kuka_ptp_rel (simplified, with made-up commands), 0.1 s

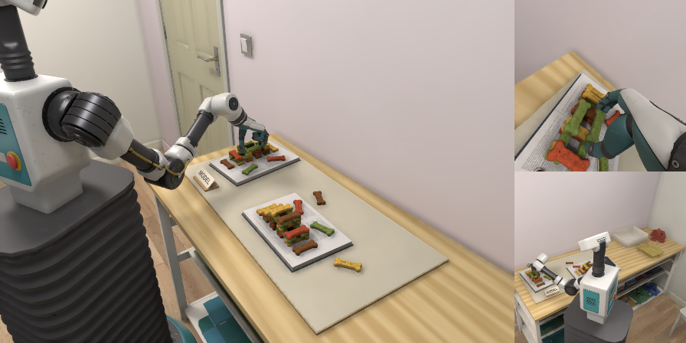R joints 38 -5 79 -21 -81 26, 622 -244 73, 0 0 -100, 89 -46 0, 65, tips 14 6 125, 25 85 126, 6 87 125, -10 43 56, -22 42 51. Torso joints 320. Base. Camera -509 -897 734, 75 42 -51, 47 -88 -5

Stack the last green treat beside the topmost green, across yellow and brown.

PTP_REL {A1 -0.08, A2 -0.01, A3 0.15, A4 -0.10, A5 0.12, A6 -0.01}
GRIP(49.7)
SET_thumb({thumb_x -1.0, thumb_y -5.0, thumb_z 0.0})
SET_index({index_x 0.5, index_y 3.9, index_z 0.2})
